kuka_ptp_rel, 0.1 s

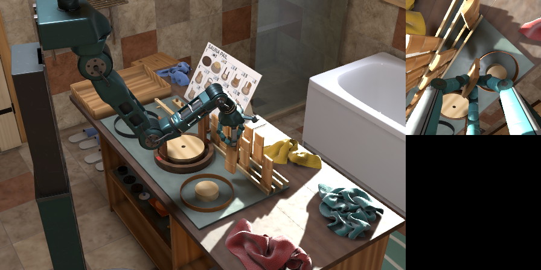R joints 2 21 104 16 -86 159, 540 8 1042, 2 -1 -100, -92 -39 -1, 11, tips 0 -17 152, 10 6 150, -10 6 150. Torso joints 825. Base. Camera -20 -1516 2184, 23 79 -56, 96 -29 -1

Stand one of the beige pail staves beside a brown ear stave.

PTP_REL {A1 -1.67, A2 -3.16, A3 5.33, A4 0.67, A5 -1.98, A6 0.36}
GRIP(0.0)
SET_index({index_x 1.0, index_y 0.0, index_z 0.0})
